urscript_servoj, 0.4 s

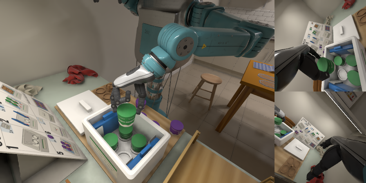R joints 129 22 -80 110 90 -99 88, 405 -38 495, 0 0 -100, 100 0 0, 96, tips 15 -12 123, 21 106 124, 4 106 125. L joints 82 59 -77 83 86 -52 -27, 595 347 240, 17 17 -97, -71 70 0, 35, tips 15 -12 124, 15 -79 126, 6 -45 63. Torso joints 348. Camera 764 555 501, -57 -58 -59, -75 66 8
servoj([2.2504, 0.3820, -1.4043, 1.9165, 1.5644, -1.7258, 1.5300]) # right
rq_move(0) # right
set_thumb([0.015, -0.012, 0.123]) # right
set_index([0.021, 0.106, 0.124]) # right
set_middle([0.004, 0.106, 0.125]) # right
servoj([1.4376, 1.0213, -1.3452, 1.4485, 1.4985, -0.9047, -0.4662]) # left
rq_move(163) # left
set_thumb([0.015, -0.012, 0.124]) # left
set_index([0.015, -0.079, 0.126]) # left
set_middle([0.006, -0.045, 0.063]) # left
set_torso([0.348])

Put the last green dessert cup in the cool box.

servoj([2.2503, 0.3823, -1.4038, 1.9169, 1.5653, -1.7259, 1.5302]) # right
servoj([1.3910, 0.9186, -1.3041, 1.1533, 1.6319, -0.8976, -0.7744]) # left
rq_move(204) # left
set_thumb([0.016, -0.027, 0.122]) # left
set_index([0.016, -0.065, 0.124]) # left
